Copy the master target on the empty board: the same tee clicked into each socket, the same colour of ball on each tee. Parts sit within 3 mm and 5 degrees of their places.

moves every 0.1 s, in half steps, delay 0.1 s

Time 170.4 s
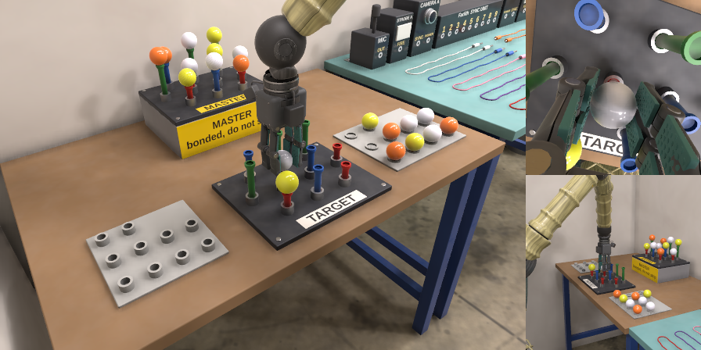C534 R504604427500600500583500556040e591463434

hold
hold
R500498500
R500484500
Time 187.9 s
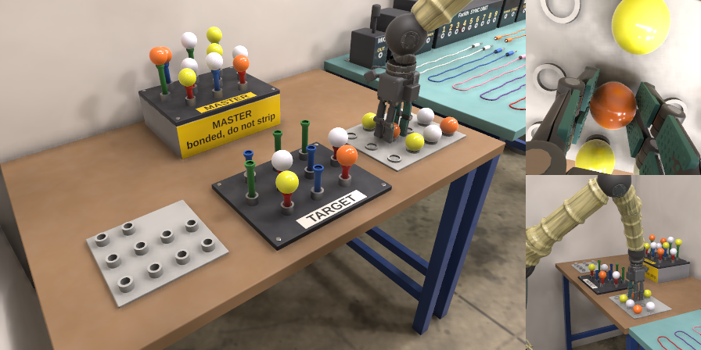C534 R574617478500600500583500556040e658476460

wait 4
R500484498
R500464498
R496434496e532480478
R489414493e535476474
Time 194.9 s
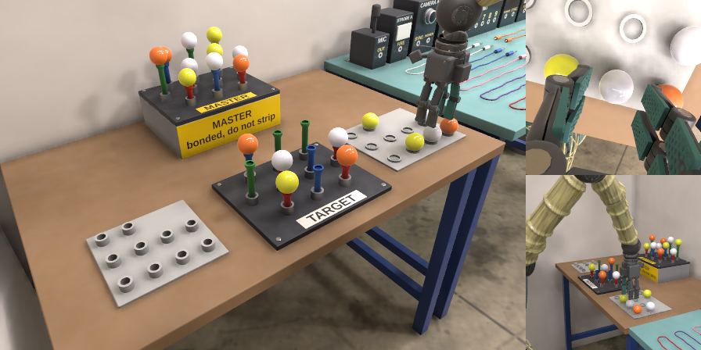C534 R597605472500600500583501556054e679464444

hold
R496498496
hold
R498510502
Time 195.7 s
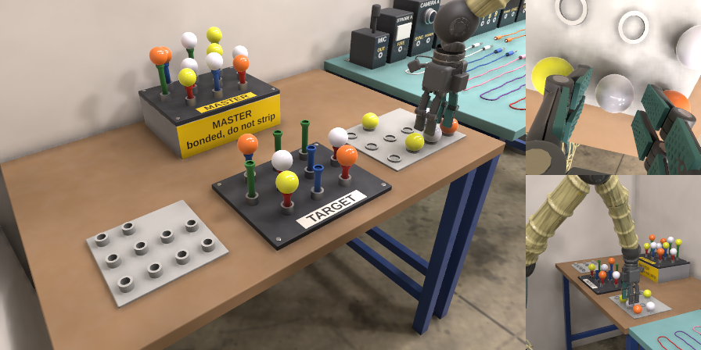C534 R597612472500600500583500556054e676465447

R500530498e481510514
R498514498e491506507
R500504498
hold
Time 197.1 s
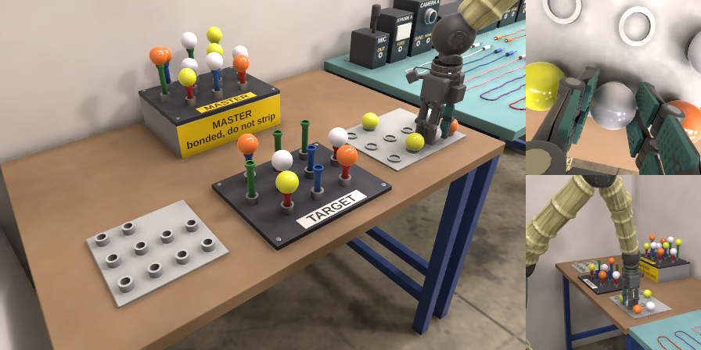C534 R597616472500600500583500556040e673467450

R496446496e530486477
R498446496e517476470
R495446494e468440443
R476438483e423412418
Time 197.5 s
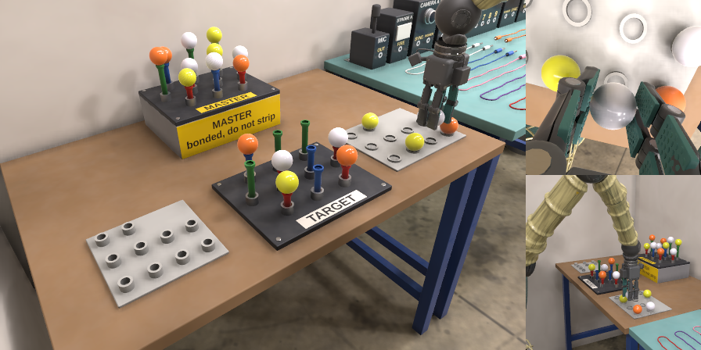C534 R596605472500600500583500556040e678463444

R454428467e401408404
R438436452e417434427
R425456442e437464457
R415478439e430476471
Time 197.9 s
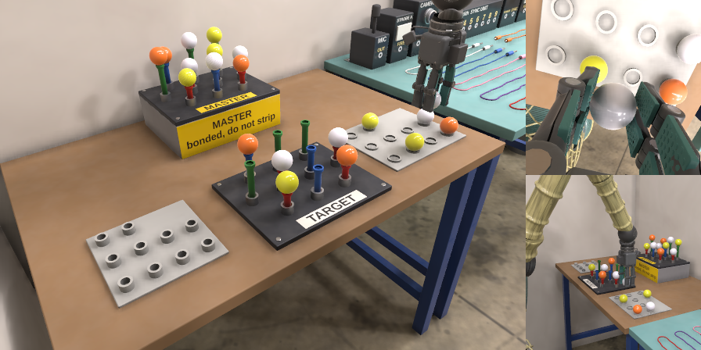C534 R588591466500600501583499556040e660445426

R406490434e425484480
R404490430e428490486
R408492430e430494488
R408494434e430496488
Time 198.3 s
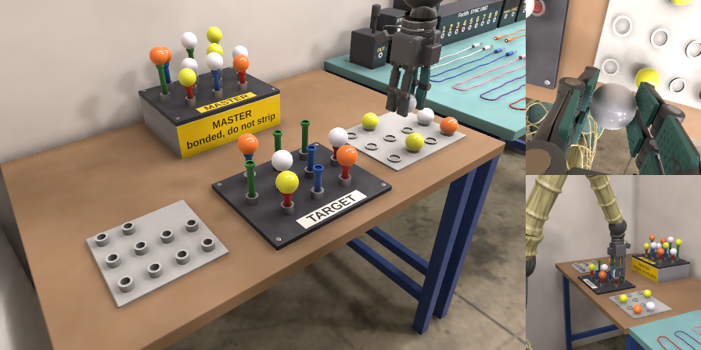C534 R568588452501600501583499556040e643441420

R406494434e430498484
R406494432e430500482
R408494432e429502480
R408496434e429504478
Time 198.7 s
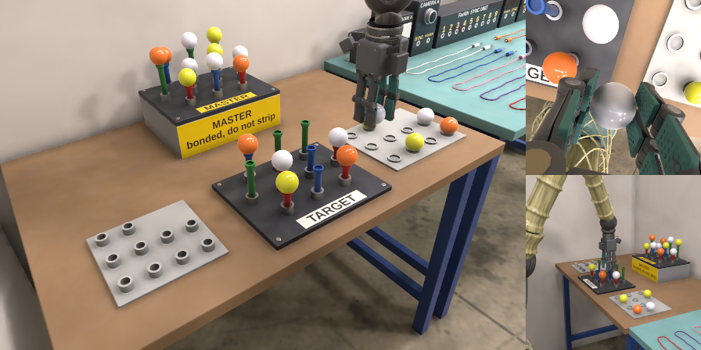C534 R548587438501600500583499556040e626440416

R408500434e425506478
R415514437e423512480
R426530446e420518485
R445542462e431522494
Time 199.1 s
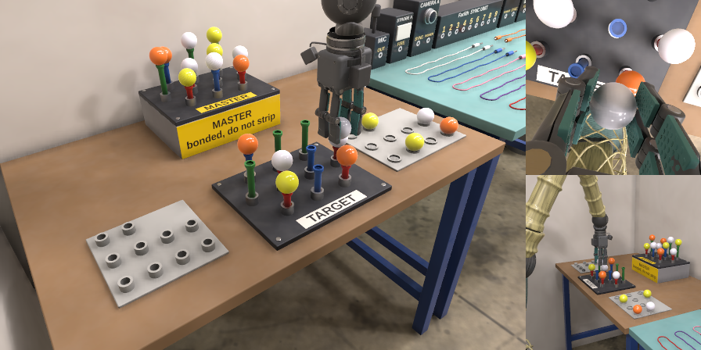C534 R529587425501600500583499556040e609441410

R467548477
R485540490
R494526497
R500514500
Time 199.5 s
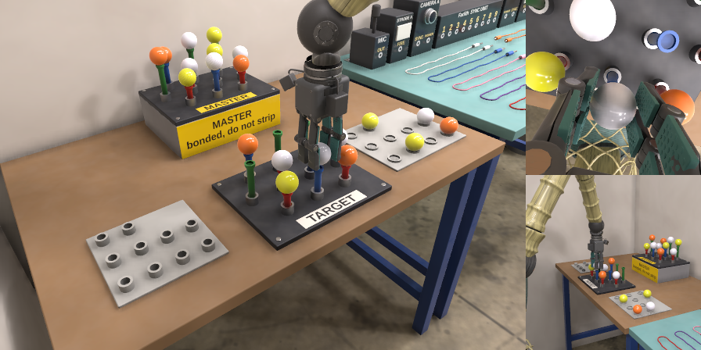C534 R521597419500600500583500556040e596445409

hold
R500500500
hold
R500500500500500500514
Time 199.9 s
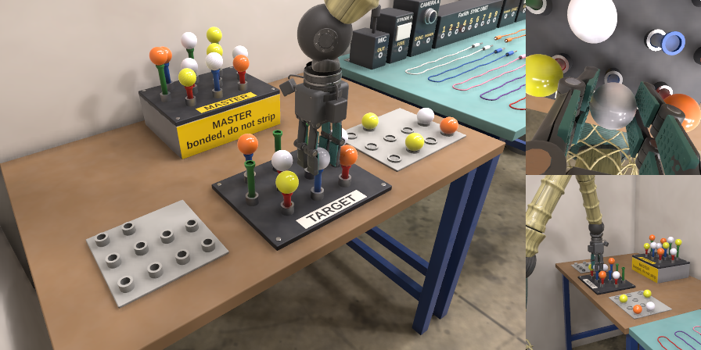C534 R521598419500600500583500556040e595446409

hold
hold
hold
R500498498
R500486498
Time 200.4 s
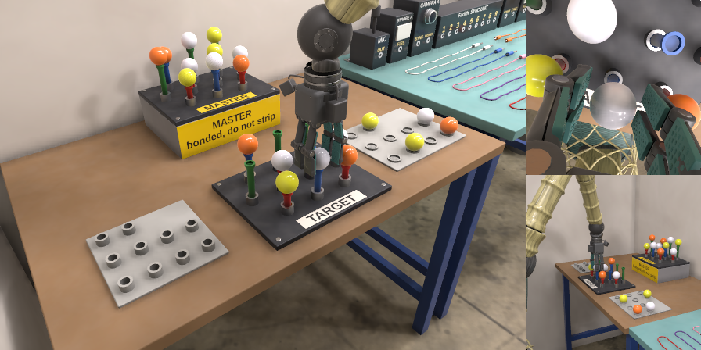C534 R521599419500600500583500556054e595446409

R500470500
R500440500
R502412500e565472491
R515406508e578472495
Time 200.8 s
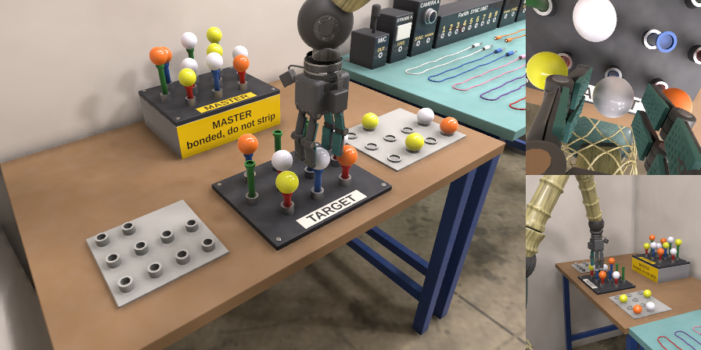C534 R521592419500600500583500556054e600443408

R533420523e581476501
R553454540e576484514
R572490554e571494526
R583520561e560502534
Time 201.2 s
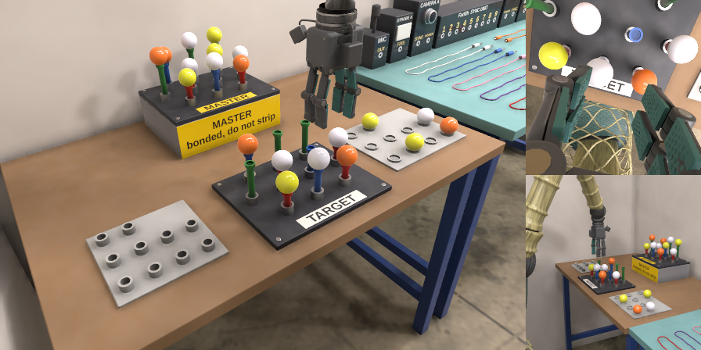C534 R527575424499600500583500556054e617438408

R585536563e550506535
R583542561e544510533
R583546559e540512532
R583546561e538512532
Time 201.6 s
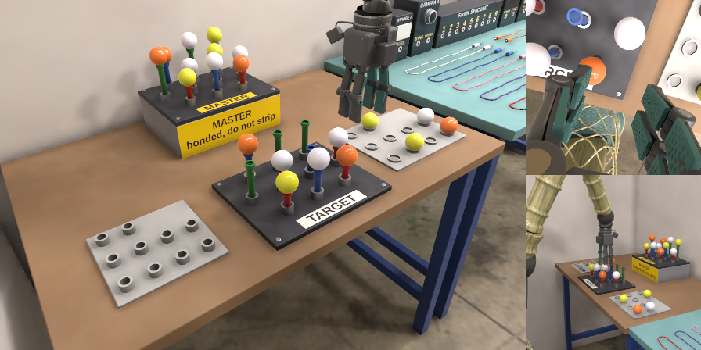C534 R545582437499600499583501556054e629439416

R583546561e538514532
R583546561e536514532
R583546561e534516532
R579546556e532516531
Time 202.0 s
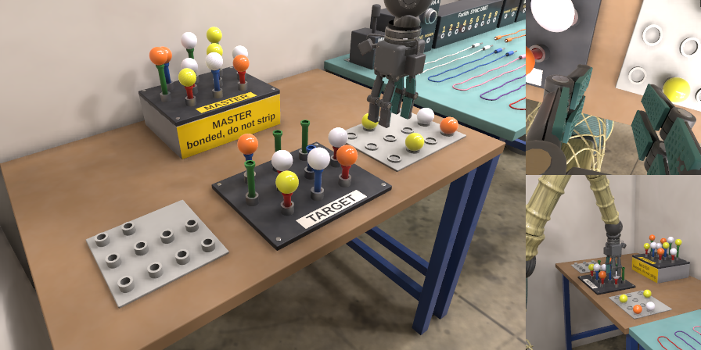C534 R564592449499600499583501556054e639443424

R572544550e525518527
R557540542e515516523
R544536533e504514520
R528528521e496510515
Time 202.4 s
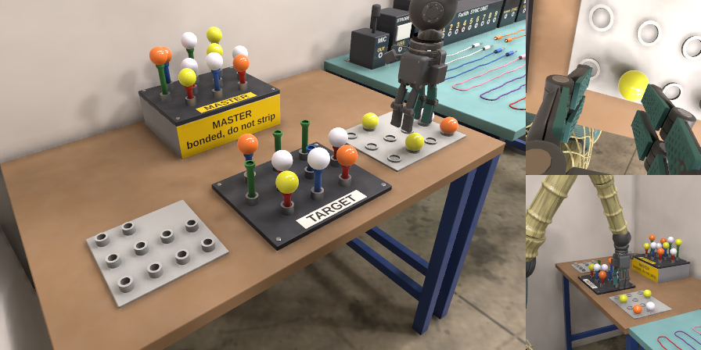C534 R579601460499600499583501556054e646447431

R513520511e489506509
R504512504e488502503
Re494500501
hold
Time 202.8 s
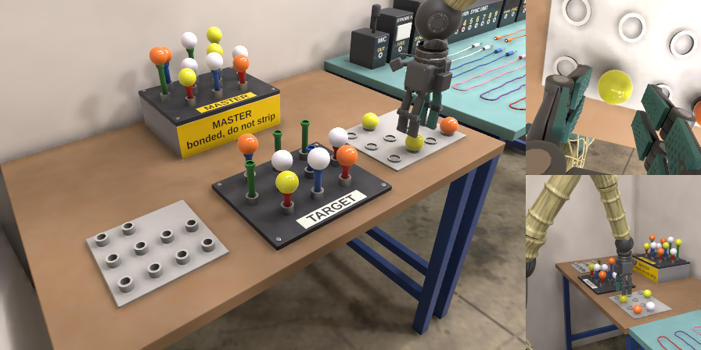C534 R583606463500600499583500556054e645449433

hold
R500516500
R500532500
R500544500
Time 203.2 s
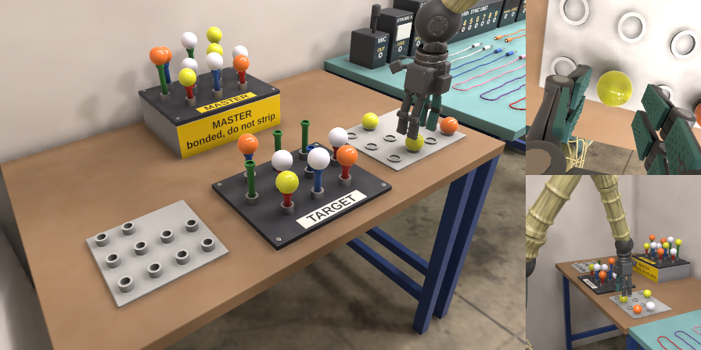C534 R583608463500600500583500556054e644449434

R502546500
R502536500
R500520500
R500508500
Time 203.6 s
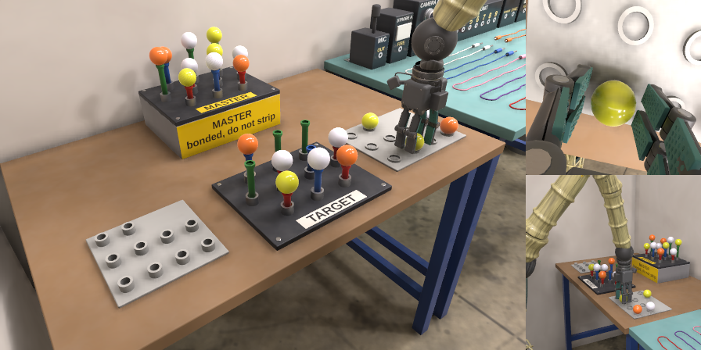C534 R584617463500600499583500556054e636453438

hold
hold
R500500498500500500478
hold
hold
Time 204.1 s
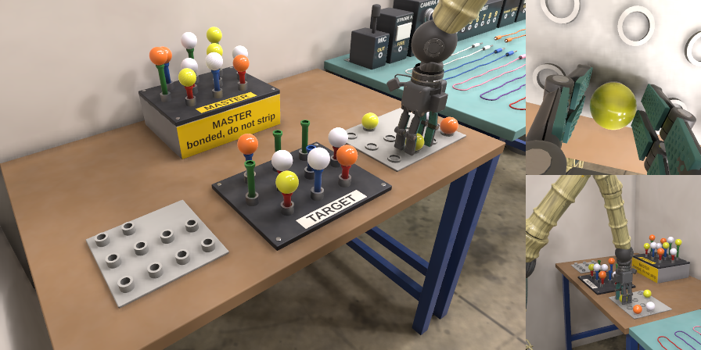C534 R584617463500600500583500556051e635453439

hold
hold
R500498500500500500492
hold
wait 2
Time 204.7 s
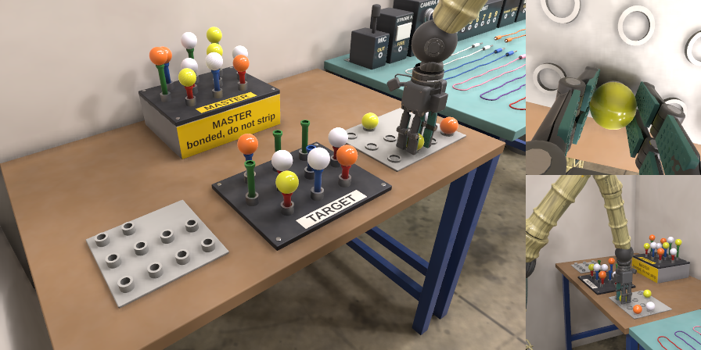C534 R584617463500600500583500556040e635453439

R500484498e517494494
R498462498e534486484
R487434493e547474469
R472414487e546470461
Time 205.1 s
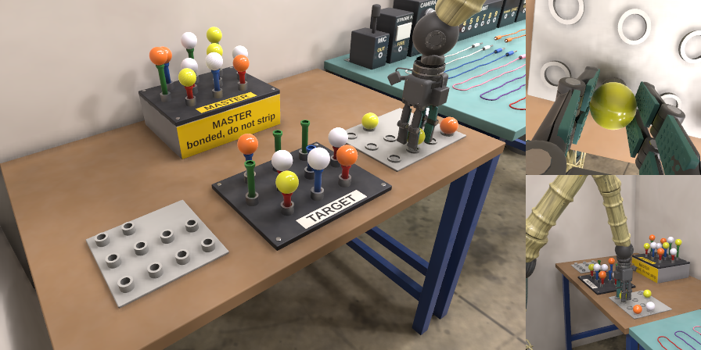C534 R583612463500600500583500556040e638452437

R447416476e524472461
R426430468e494480468
R411450464e465486476
R405462460e450492483
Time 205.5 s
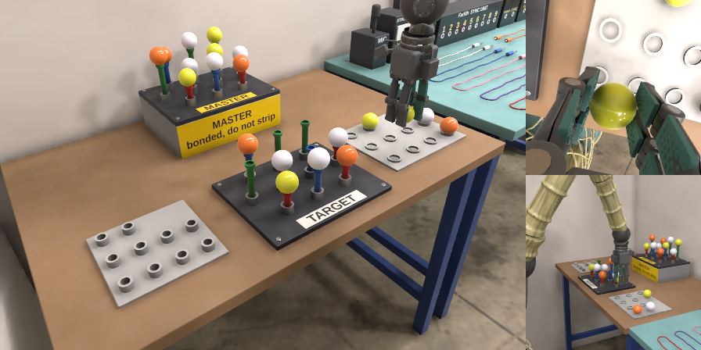C534 R571595458500600500583500556040e643445428

R403472458e440496486
R401476459e438498487
R399478457e434500485
R397478457e432502485
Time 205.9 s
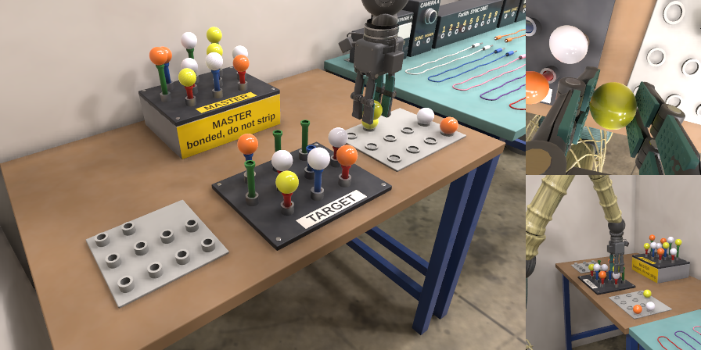C534 R550589450501600500583499556040e630444424

R397484457e430506486
R401496457e426512488
R413518461e423518492
R428536470e423524498
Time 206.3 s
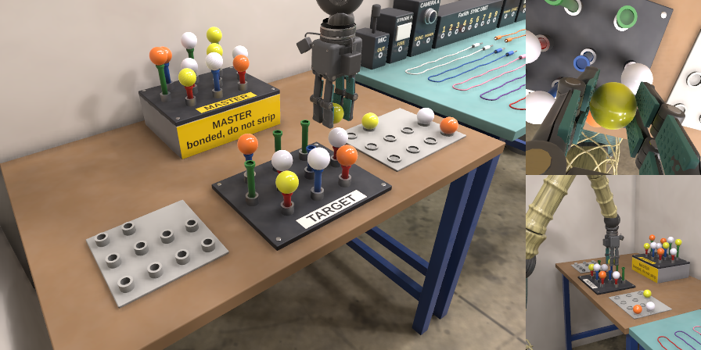C534 R528587441501600500583499556040e614445420

R454548481e438524505
R477550490e454522507
R492538497e473516507
R498522500e485510506
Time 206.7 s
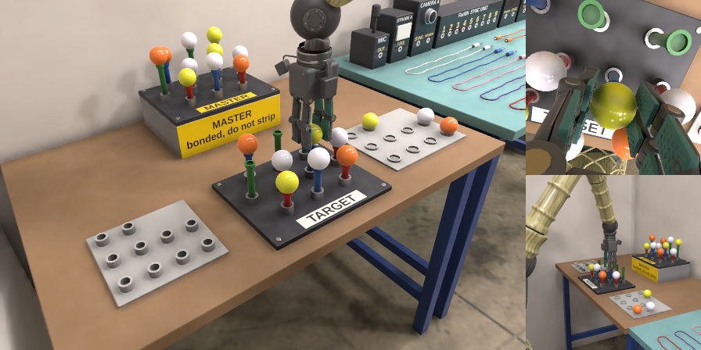C534 R519597438500600500583500556040e600449421

R500510500e494504503
Re498502500
hold
hold
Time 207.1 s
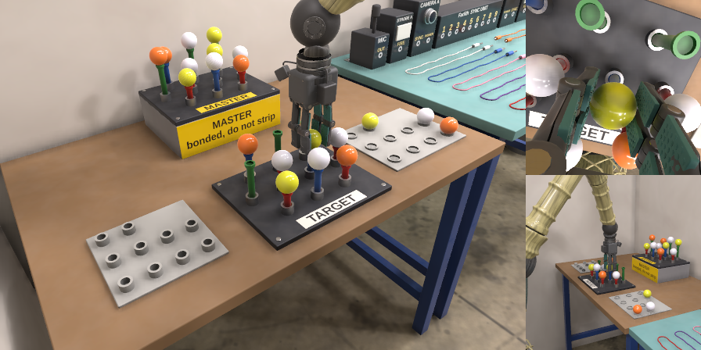C534 R519599438500600500583500556040e598451421

R500500500500500500514
hold
hold
hold
R500498500
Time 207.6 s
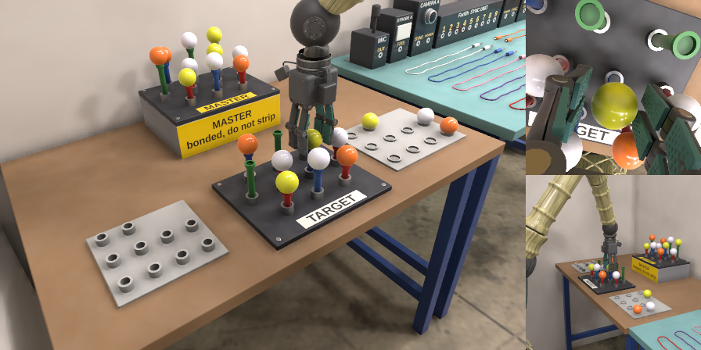C534 R519599438500600500583500556054e598451421

R500482500
R500462498
R502432498
R506410501e559470485
